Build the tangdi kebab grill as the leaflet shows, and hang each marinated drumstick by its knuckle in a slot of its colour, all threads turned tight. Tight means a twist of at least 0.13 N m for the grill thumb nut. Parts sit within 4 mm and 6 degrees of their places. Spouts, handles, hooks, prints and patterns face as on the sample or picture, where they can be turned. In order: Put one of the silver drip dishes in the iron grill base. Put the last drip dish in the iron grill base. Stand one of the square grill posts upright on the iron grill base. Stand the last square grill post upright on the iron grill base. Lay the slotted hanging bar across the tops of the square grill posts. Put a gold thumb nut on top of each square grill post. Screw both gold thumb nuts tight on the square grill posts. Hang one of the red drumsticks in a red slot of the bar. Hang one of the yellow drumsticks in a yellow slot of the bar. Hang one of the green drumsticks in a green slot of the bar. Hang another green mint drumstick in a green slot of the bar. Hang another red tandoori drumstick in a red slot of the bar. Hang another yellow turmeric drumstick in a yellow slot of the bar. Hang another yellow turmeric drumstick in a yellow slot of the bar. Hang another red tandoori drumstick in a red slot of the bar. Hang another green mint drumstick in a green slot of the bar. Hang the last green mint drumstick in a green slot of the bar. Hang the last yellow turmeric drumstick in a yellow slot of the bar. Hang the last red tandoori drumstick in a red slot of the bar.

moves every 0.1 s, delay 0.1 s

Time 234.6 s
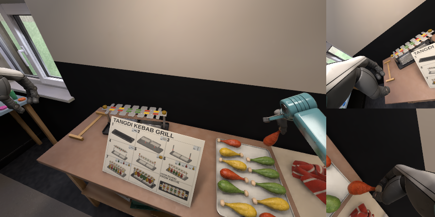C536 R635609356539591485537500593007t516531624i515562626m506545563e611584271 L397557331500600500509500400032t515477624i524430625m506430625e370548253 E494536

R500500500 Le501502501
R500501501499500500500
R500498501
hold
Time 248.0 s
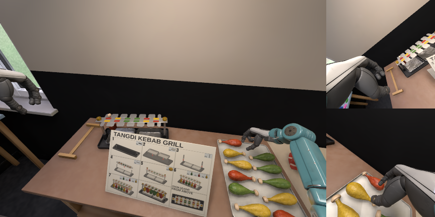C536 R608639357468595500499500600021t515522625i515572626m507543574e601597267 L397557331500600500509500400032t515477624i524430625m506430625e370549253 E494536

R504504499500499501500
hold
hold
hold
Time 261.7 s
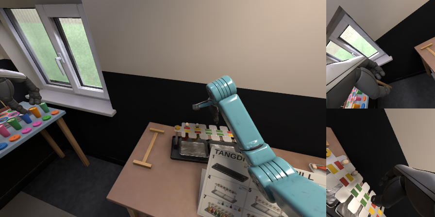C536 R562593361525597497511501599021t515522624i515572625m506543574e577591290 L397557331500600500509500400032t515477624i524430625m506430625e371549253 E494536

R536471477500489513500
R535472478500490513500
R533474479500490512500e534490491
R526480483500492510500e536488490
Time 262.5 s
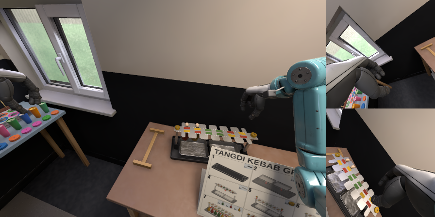C536 R581577348500600500490500599021t515522624i515572625m506543574e597586284 L397557331500600500509500400032t515477624i524430625m506430625e371549253 E494536

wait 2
Lt500501500i500498500
Lt500508502i499489502m499509494
Lt500521502i496477502m499522478
Lt500529500i494472499m500526459
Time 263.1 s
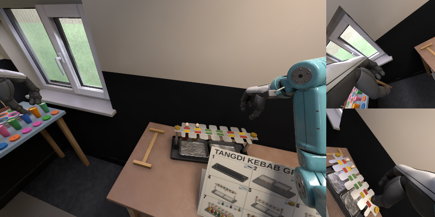C536 R581578348500600500490500599021t515522624i515572625m506543574e597586284 L397557331500600500509500400037t515481625i523423627m506435622e371549253 E494536

Lt500527497i493476496m501517460
Li495486496
Lm501500488
Lm500500495
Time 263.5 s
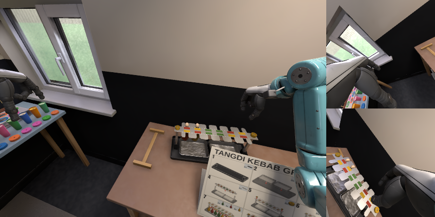C536 R581578348500600500490500599021t515522624i515572625m506543574e597586284 L397557331500600500509500400069t515510624i516396624m506457579e371549253 E494536

Lm500499497
Lm500500498
hold
B499496496
B495486486
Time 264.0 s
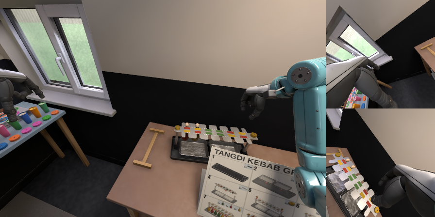C536 R581577348500600500490500599021t515522624i515572625m506543574e598586283 L397557331500600500509500400071t515512623i516395624m506457574e371549253 E494536

B491475473
B486464462
B483454452
B480447445
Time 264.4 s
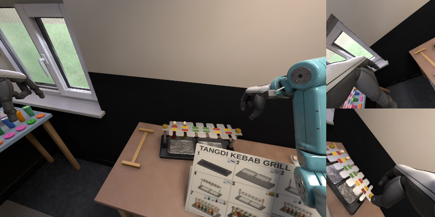C537 R581577348501600500490500599021t515522624i515572625m506543574e602586281 L397558331500600500509500400071t515512623i516395624m506457574e375549255 E494536

B478443440
B476442437
B476442437
B478445441
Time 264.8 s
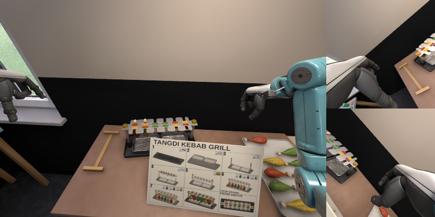C537 R581578348500600500490500599021t515522624i515572625m506543574e602586280 L397557331500600500509500400071t515512623i516395624m506457574e375549255 E494536

B481451447
B484458455
B488468465
B492479477
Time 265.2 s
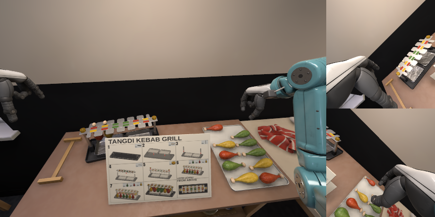C536 R580578348500600500490500599021t515522624i515572625m506543574e598586282 L396557331499600500509500400071t515512623i516395624m506457574e372549254 E494536

B497490490
B500493494
B502486486
B503473473
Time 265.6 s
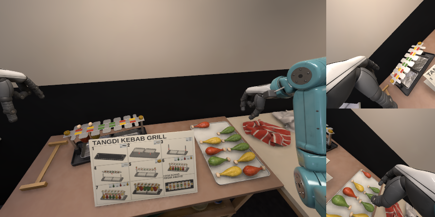C536 R581577348501600500490500599021t515522624i515572625m506543574e600586283 L397558331500600500509500400071t515512623i516395624m506457574e373549255 E494536

B504460461
B505450452
B505443445
B505438441
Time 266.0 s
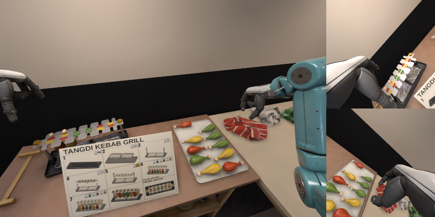C536 R581577348501600500490500599021t515522624i515572625m506543574e602586282 L397557331500600500509500400071t515512623i516395624m506457574e375549257 E494536

B505437439
B505438439
B505441442
B504448449
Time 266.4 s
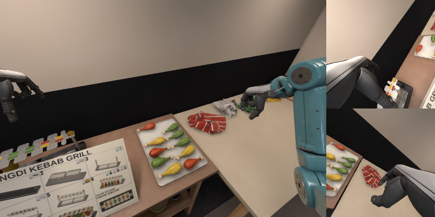C537 R581578348500600500490500599021t515522624i515572625m506543574e597586283 L397557331500600500509500400071t515512623i516395624m506457574e370549253 E494536

B504457457
B503467467
B502478479
B501491491
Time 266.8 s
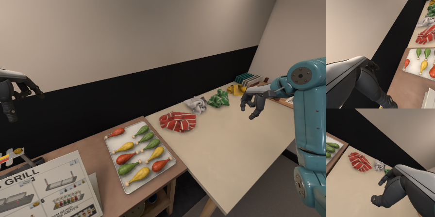C537 R580578348500600500490500599021t515522624i515572625m506543574e597586283 L396557331499600500509500400071t515512623i516395624m506457574e371549254 E494536

hold
hold
hold
hold
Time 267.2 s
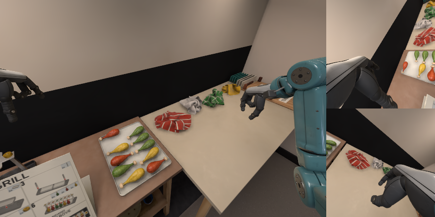C536 R581577348501600500490500599021t515522624i515572625m506543574e597586284 L397558331500600500509500400071t515512623i516395624m506457574e371549253 E494536

hold
hold
hold
hold
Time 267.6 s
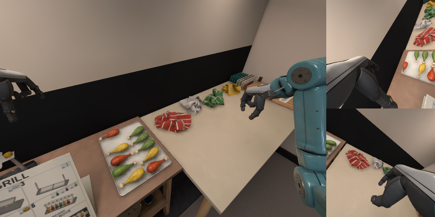C536 R581577348500600500490500599021t515522624i515572625m506543574e597586284 L397557331500600500509500400071t515512623i516395624m506457574e371549253 E494536

hold
hold
hold
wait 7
L508510501500498501500t500492502i499509502
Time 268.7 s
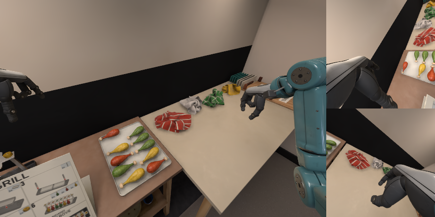C536 R581578348500600500490500599021t515522624i515572625m506543574e597586284 L397557331500600500509500400071t515512623i516395624m506457574e370549253 E494536

L517521503499496502500t500487502i499515502
L527533505498494504500t500485501i500517501
L533540507498493505500t500489500i500512500
L536544507498492505500t500491500i500511500
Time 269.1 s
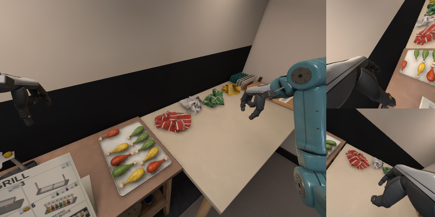C536 R581578348500600500490500599021t515522624i515572625m506543574e597586284 L406570333495600498517499401047t515497625i515412625m506457574e373554258 E494536

L536544507498492505500t500490500i500512500
L536544507498492505500t500489500i500512500
L536544507498492505500t500490500i500507500
L536544507498492505500t500491500i500505500
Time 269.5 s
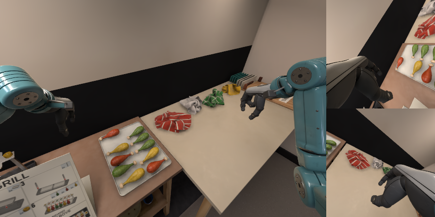C536 R581578348501600500490500599021t515522624i515572625m506543574e597586284 L419586335489599494527498404031t515487625i515424625m506457574e382563268 E494536

L536544507498492505500t500501500
L536544507499492505500t501493499i501512498m500500498e533520522
L536544506499492505500t500497500i500502500m500499500e535519521
L536544506498492505500t501493499i501506499e539520519
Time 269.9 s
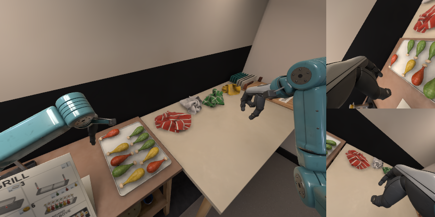C536 R581578348501600500490500599021t515522624i515572625m506543574e597586284 L436606338482598490540498408020t515479624i516433625m506457573e396572278 E494536

L536545507498492505500t500498500i500496501m500500501e542520517
L536545507498492505500m500500501
L536544507499492505500
L535543507499492504500
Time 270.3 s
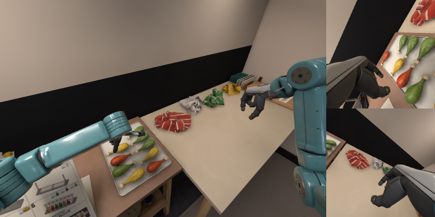C536 R581577348501600500490500599021t515522624i515572625m506543574e597586284 L449623340477596485550498413019t516477624i516430625m506456574e415580284 E494536

L533541506499492504500
L527534505499494504500
L520524504499496503500
L510513502
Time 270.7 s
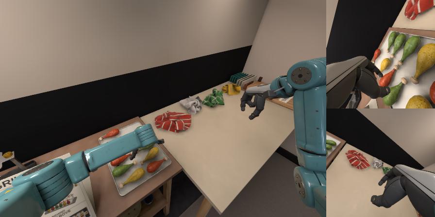C536 R581578348501600500490500599021t515522624i515572625m506543574e597586284 L461638343473594480558500419020t516477624i516429626m506456574e434584286 E494536

hold
hold
hold
hold
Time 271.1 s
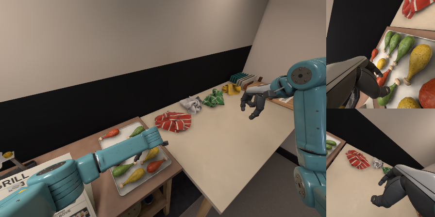C536 R581577348500600500490500599021t515522624i515572625m506543574e597586284 L463640343472594480559500419020t516477624i516429626m506456574e435585286 E494536

hold
hold
L500510500
L500520500500499500500
L501526500
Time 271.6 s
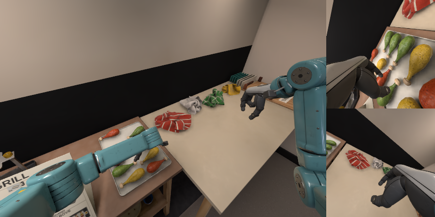C536 R581577348500600500490500599021t515522624i515572625m506543574e597586284 L463643343472594479559500419020t516477624i516429626m506456574e437586285 E494536

L500526500
L500525500
L499522500
L500513500
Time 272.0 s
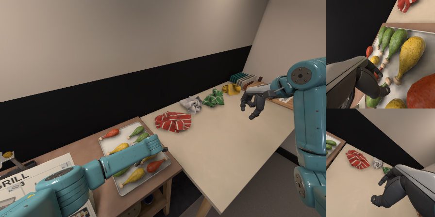C536 R581577348500600500490500599021t515522624i515572625m506543574e597586284 L463654343473594479560500420020t516477624i516429626m506456574e441589283 E494536

L500505500
hold
Lt500497500i500503500
Lt500495500i500505500
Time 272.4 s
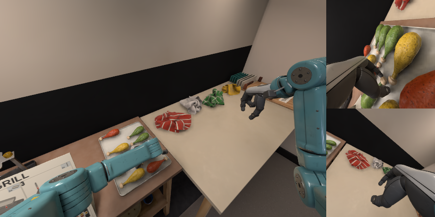C536 R581577348500600500490500599021t515522624i515572625m506543574e597586284 L463656343473594479560500420019t516477624i516430626m506456574e442589282 E494536

Li500505500
Lt499495500i499505500
Lt500496500i500505500
Lt500496500i500506500
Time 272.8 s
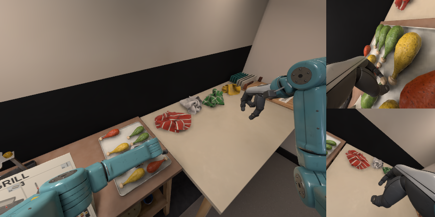C536 R581577348500600500490500599021t515522624i515572625m506543574e597586284 L463656343473594479560500420011t515471624i515435626m506456574e441589282 E494536

Lt500501500i500502500
Lt500496499i500505499m500500499
Lt500492497i501508497m500500497
Lt501491498
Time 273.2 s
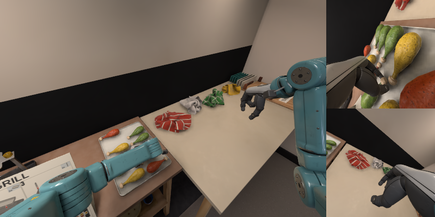C536 R581577348500600500490500599021t515522624i515572625m506543574e597586284 L463656343473594479560500420009t515471624i515438626m506456573e441589282 E494536

L500498499t501490498i502508498m500500497
L499490498503500497500t501491498i501508498m500500497e484497502
L497479498505500494500m500500497e470497501
L493467496507500490500m500500497e458498498
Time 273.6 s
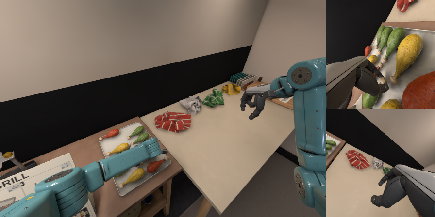C536 R581578348500600500490500599021t515522624i515572625m506543574e597586284 L462652343476596483560501420008t515470624i515438626m507456570e435588283 E494536

L490459493509500487500e452498493
L488455491510499486500m500500497e450496490
L487455489510500486500e454495488
L486455489510500486500e457495485
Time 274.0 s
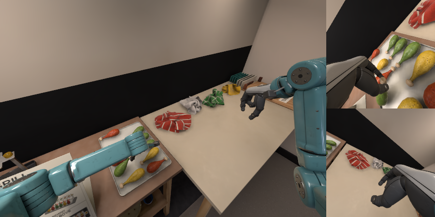C536 R581578348500600500490500599021t515522624i515572625m506543574e597586284 L458634340496600497560500420008t516470624i515438626m507456566e415587279 E494536

L485455492510501486500m500500497e460493484
L486458502509504486500e465490487
L487463515508507487500e471487491
L489468530506510488500e480485496
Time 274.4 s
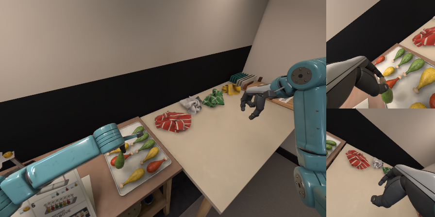C536 R581577348500600500490500599021t515522624i515572625m506543574e597586284 L453617341516598510556500417008t516469624i515438626m507456564e400583274 E494536

L491473539505513490500e488484502
L493476543504514490500e494484506
L493478542504514491500
L494482535504511493500
